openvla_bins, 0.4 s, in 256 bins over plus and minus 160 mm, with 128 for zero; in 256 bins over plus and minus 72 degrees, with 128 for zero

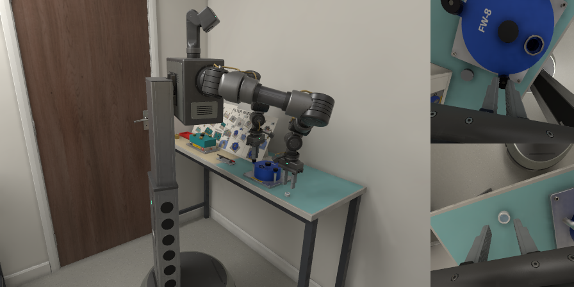R 342 188 1318, -1 96 29, -53 -26 81, 39. L 216 70 1540, -1 95 30, -67 22 -71, 13. Base. Camera 639, 1 -95 -30

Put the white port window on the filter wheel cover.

128 135 132 128 128 128 90 128 128 128 128 128 128 30 128 128 128
